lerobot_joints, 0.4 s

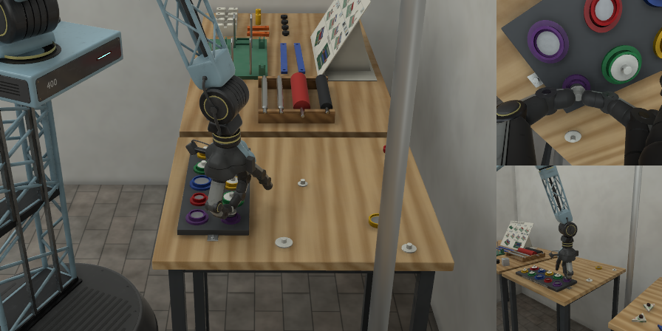R joints 16 45 11 115 -11 21 -82, 641 -49 42, 0 6 -100, 8 99 6, 7, tips 0 -18 158, 30 115 164, 0 13 160, -30 116 164. Torso joints 618. Camera 1299 -1281 934, -39 78 -49, 90 44 0
{"j1.pos": 15.6, "j2.pos": 45.1, "j3.pos": 11.1, "j4.pos": 114.8, "j5.pos": -11.3, "j6.pos": 21.3, "j7.pos": -82.5, "grip.pos": 5, "thumb_x.pos": 0.0, "thumb_y.pos": -17.5, "thumb_z.pos": 157.8, "index_x.pos": 30.3, "index_y.pos": 114.8, "index_z.pos": 164.4, "middle_x.pos": 0.0, "middle_y.pos": 13.3, "middle_z.pos": 160.3, "ring_x.pos": -30.3, "ring_y.pos": 115.8, "ring_z.pos": 164.0, "t1.pos": 618.2}

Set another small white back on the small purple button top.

{"j1.pos": 15.6, "j2.pos": 45.2, "j3.pos": 10.9, "j4.pos": 114.9, "j5.pos": -11.4, "j6.pos": 21.1, "j7.pos": -82.4, "grip.pos": 3, "thumb_x.pos": 0.0, "thumb_y.pos": -16.0, "thumb_z.pos": 157.1, "index_x.pos": 30.3, "index_y.pos": 115.0, "index_z.pos": 164.2, "middle_x.pos": 0.0, "middle_y.pos": 10.8, "middle_z.pos": 159.2, "ring_x.pos": -30.3, "ring_y.pos": 115.9, "ring_z.pos": 163.9, "t1.pos": 618.3}
